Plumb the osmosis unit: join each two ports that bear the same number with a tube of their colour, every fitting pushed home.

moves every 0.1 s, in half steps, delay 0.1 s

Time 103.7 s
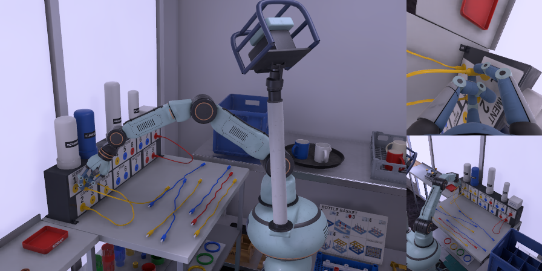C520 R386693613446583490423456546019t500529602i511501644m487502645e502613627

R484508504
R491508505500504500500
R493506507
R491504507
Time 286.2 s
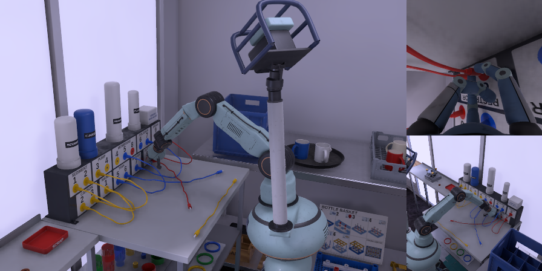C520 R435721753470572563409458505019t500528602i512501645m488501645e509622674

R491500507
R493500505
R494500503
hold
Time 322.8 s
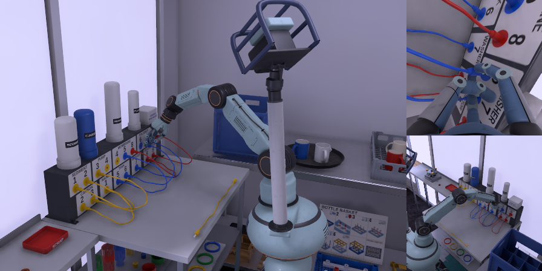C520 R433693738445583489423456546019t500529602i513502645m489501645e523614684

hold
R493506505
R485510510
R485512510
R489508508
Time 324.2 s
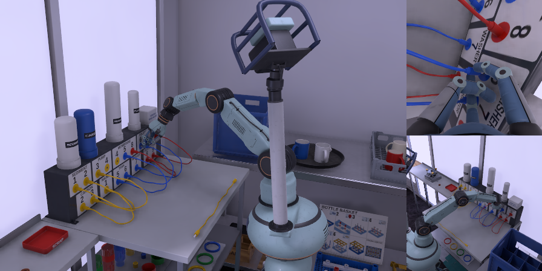C520 R429696741445583489423456547019t500529602i513499644m489498644e520620686

hold
R510502497
R523500490
R526492486
R522486486
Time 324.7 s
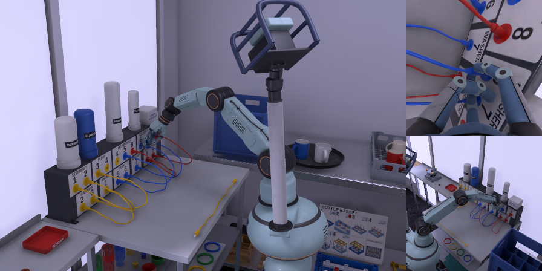C520 R431696740445583489423456547019t500529602i513500645m489499644e522617685

R513490492
hold
hold
hold
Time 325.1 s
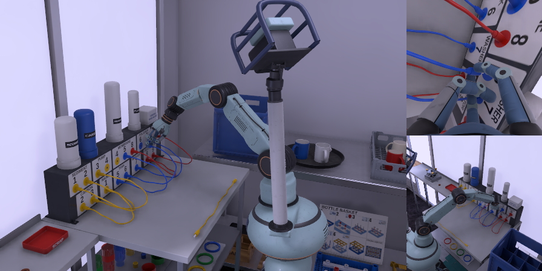C520 R434694738445583489423456547019t500529602i513500645m489499644e524613683

hold
hold
R494502503500500502500
R487502506501498504500
R483502507501498504500
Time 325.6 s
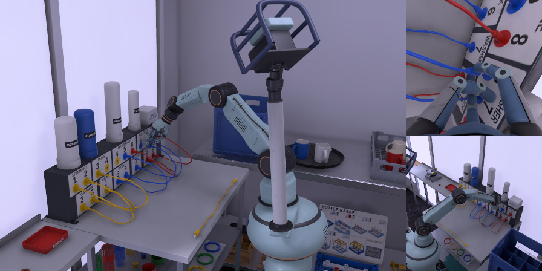C520 R434694738445583489424455546019t500529602i513500645m489499644e523614684

R483502507501500504500
R487504508
R491506507
R491508505
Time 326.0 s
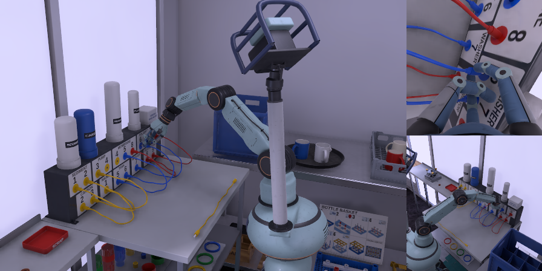C520 R430695740443581489424453546019t500529602i513500645m489499644e522617685

R491504505
R492500503
R494500501
R496500501500500502500
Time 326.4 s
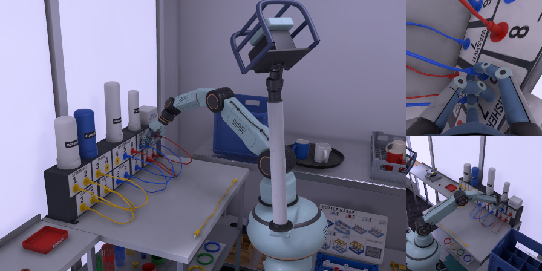C520 R429695741443581489424453546019t500529602i513499645m489499644e521619686

hold
hold
hold
hold
R488502504508500497500
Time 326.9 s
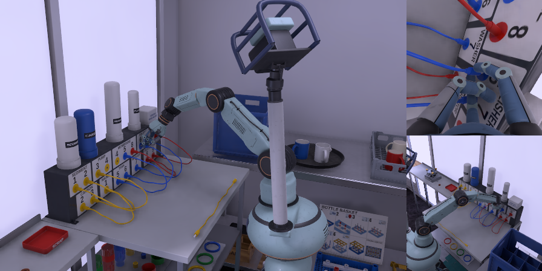C520 R429695741442581489425453546019t500529602i513499645m489499644e521619686

R481500505515500494500
R482498501523500492500
R488500498531500489500
R490500498536500486500
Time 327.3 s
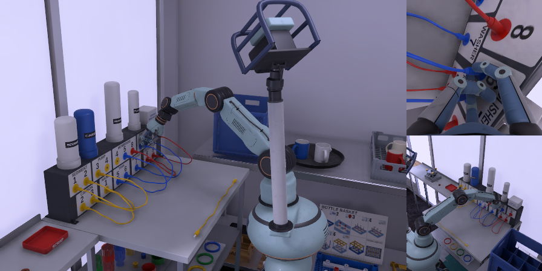C520 R427695741447585500422451539020t500529602i513497644m489496643e519618684

R491500497534502487500
R491500497521502493500
R494502499510500498500
R494502503
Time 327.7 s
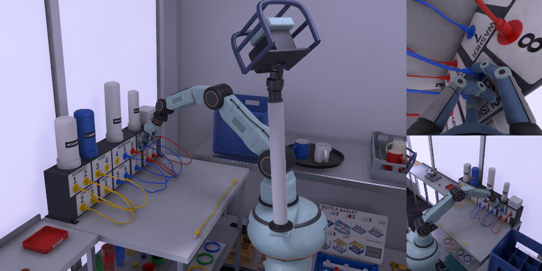C520 R426695741453587516419450530020t500529602i513496643m489496643e518613677

hold
hold
Ri500503498m498504500
Ri510506499m490506499
hold
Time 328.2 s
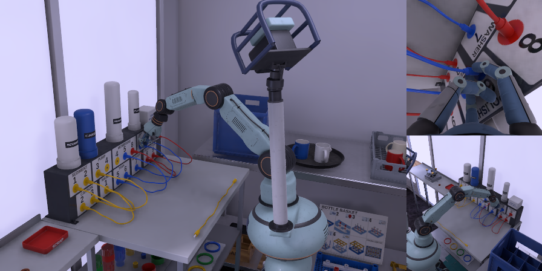C520 R426695741453587517419450529021t500529602i514497643m487497643e518613677

Rt500500499i510506498m490505498
Rt500498496i511507500m488507501
Rt500496498i506504501m492505502
Rt500498497i503502502m492506504
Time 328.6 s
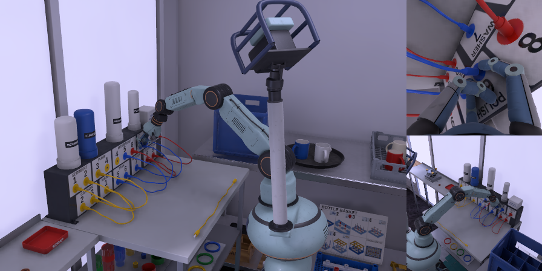C520 R426695741453586517419450529035t500528599i525504641m476503641e518613677

Rt500501502i502501503m492507505
Ri501501503m493509505
Rt500502504i501501503m494510505
Ri499501501m498510503
Ri499500499m501509501
R498502502m505508498
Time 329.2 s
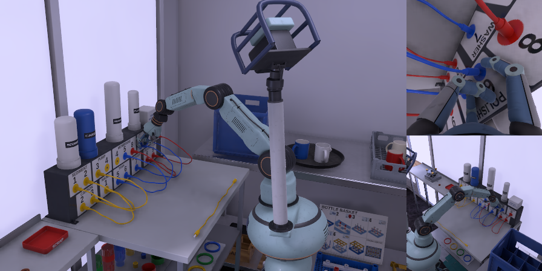C520 R426695741453586517419450530042t500528602i528506645m470506647e518613676

R506504497502498510500i499499498m505508497
R513506492505500519500m505508497
R521506491510500523500m504503497
R527506490510500523500i498502501m502498500
